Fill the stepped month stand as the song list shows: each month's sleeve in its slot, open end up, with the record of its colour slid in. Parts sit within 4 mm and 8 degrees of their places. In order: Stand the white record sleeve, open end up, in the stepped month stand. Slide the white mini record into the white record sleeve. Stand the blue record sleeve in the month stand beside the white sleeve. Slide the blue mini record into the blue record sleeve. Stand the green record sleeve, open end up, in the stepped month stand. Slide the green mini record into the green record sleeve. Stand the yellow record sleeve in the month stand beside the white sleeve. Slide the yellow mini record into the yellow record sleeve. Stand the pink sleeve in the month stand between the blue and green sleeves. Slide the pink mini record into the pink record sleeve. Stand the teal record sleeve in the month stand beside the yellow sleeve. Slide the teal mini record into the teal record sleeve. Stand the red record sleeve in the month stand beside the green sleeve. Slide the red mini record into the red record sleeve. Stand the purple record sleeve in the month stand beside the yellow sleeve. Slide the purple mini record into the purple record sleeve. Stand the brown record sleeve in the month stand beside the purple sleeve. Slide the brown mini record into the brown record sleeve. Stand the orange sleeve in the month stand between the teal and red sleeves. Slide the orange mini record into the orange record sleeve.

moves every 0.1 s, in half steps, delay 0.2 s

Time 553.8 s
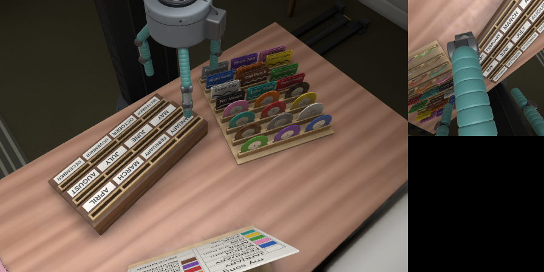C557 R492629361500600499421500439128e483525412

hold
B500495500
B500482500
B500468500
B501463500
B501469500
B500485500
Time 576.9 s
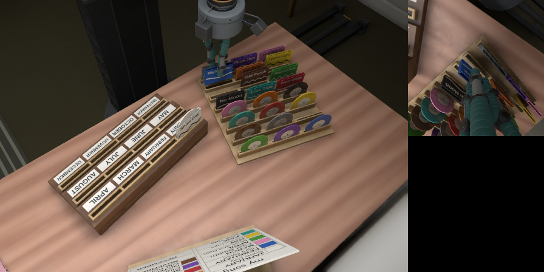C557 R510667408500600500463500593013e507536420

R451454409499486502500
R451458409499484502500
R452458412497484501500
R452458412497484503500
R450458411497484503500
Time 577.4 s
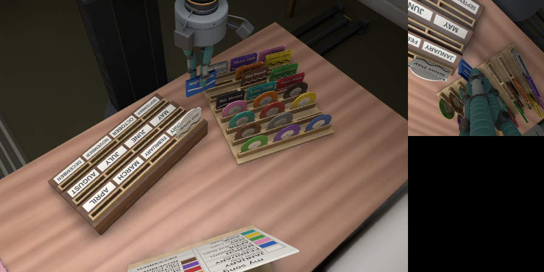C557 R498653386498600499451500587013e495528417

R450460411497484501500
R451458409497484501500
R452466413497486501500
R459498424497486501500
R468534440497484501500
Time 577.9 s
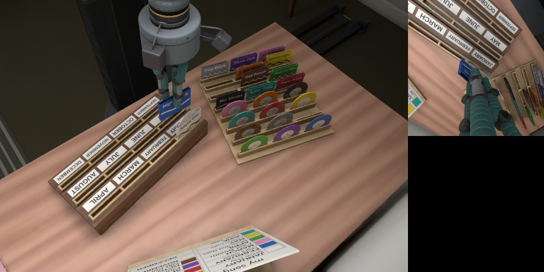C557 R484642362496600497438500578013e484528409

R485568465497484503500
R497584490495484502500
R502570501496488501500
R503544503497492501500
R501520503
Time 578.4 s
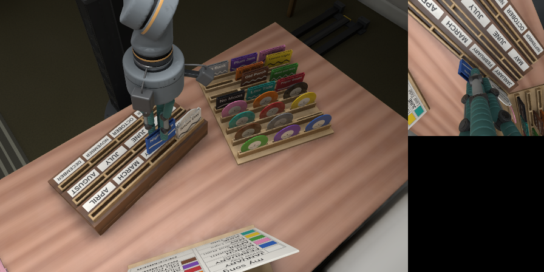C557 R478655351495600495427500569013e479538396

hold
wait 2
R500502500
R500506500
R498510499
R500512500
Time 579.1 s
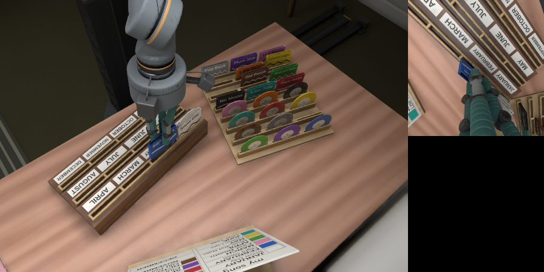C557 R478659351495600494426500567013e480541394

R501512503
R501510503501500498500
R502510501503500497500
R499512497506500496500
R496514499506500494500
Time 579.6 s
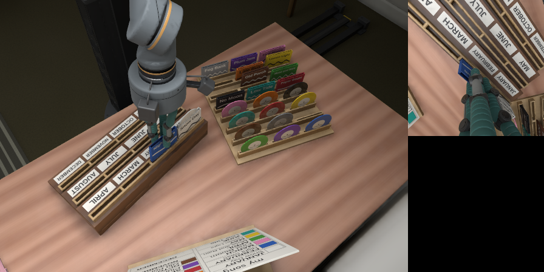C557 R479662352495600494426500567013e480543393

R499512497505498493500
R499508497504500495500
hold
hold
hold
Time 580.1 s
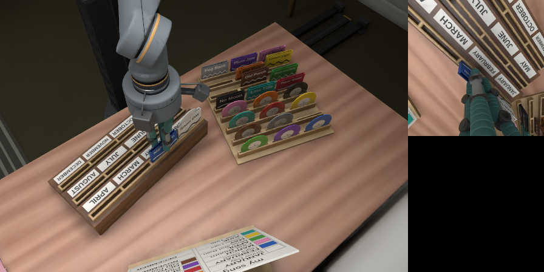C557 R478665351500600499425501567013e477546389

R500500500500500500512
hold
hold
hold
hold
